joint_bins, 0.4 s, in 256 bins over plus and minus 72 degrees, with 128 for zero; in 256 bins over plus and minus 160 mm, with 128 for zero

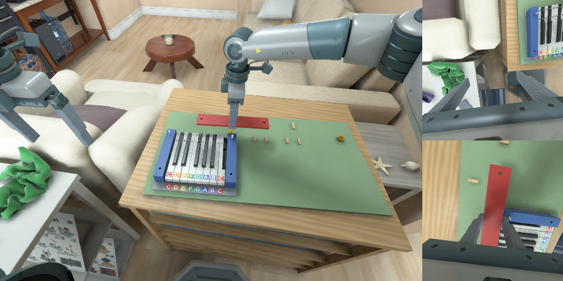R joints 100 15 -107 87 -79 77 -21, 633 -23 106, -2 -1 -100, -100 0 2, 49. L joints 116 78 -97 133 -74 100 -124, 395 400 236, 0 0 -100, 0 -100 0, 128. Torso joints 666. Base. Camera 132 9 586, 64 6 -77, 9 -100 0

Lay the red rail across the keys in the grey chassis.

128 115 130 129 127 126 142 78 128 128 128 128 128 128 128 255 128 128 128 128
